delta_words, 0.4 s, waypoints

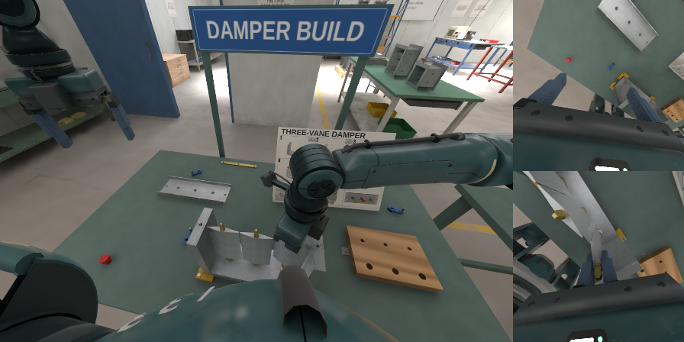R 81 369 178, 0 100 0, 56 0 83, 13. L -338 190 319, 0 100 0, 97 0 25, 110. Base. Head 11 42. Camera 574, 0 67 74, 100 0 0

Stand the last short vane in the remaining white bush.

R right 0 ccw 20 close 13 L right 0 B500500500
